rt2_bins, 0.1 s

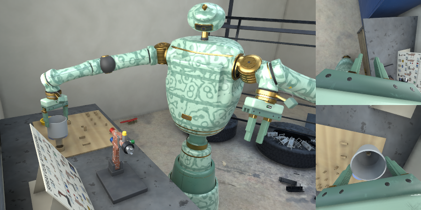R 594 -452 172, 1 0 -100, 100 7 1, 91. L 416 403 332, 34 0 -94, 72 -64 26, 34. Base. Camera 1148 578 708, -74 -56 -37, -62 78 4

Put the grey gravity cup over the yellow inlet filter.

0 128 128 128 127 128 170 67 128 128 128 128 128 128 177 128 128 128
